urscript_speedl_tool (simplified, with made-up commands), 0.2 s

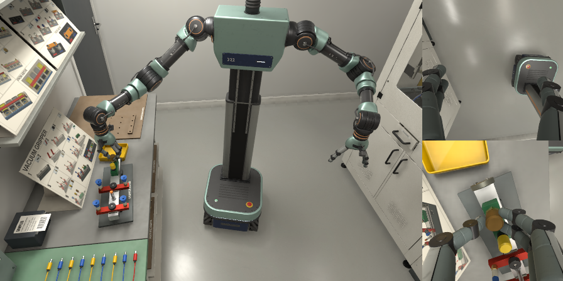R -452 922 921, 7 100 1, 99 -7 -11, 16, tips 0 -17 145, 12 16 146, -12 16 146. L 631 908 885, 0 100 0, -99 0 14, 126, tips 0 75 145, 12 -74 147, -12 -74 147. Base. Camera 1046, 1 66 75, 100 -1 0

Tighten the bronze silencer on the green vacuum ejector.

right: speedl(in_tool([0.006, 0.003, 0.001, -0.02, -0.13, 2.04]), a=5)
right: rq_move(253)
right: set_thumb([0.000, 0.000, 0.000])
right: set_index([0.000, 0.000, 0.000])
right: set_middle([0.000, 0.000, 0.000])
left: speedl(in_tool([0.000, 0.000, 0.000, 0.00, 0.00, 0.00]), a=5)
left: rq_move(0)
left: set_thumb([0.000, 0.000, 0.000])
left: set_index([0.000, 0.000, 0.000])
left: set_middle([0.000, 0.000, 0.000])
set_base([0.000, 0.000, 0.00])
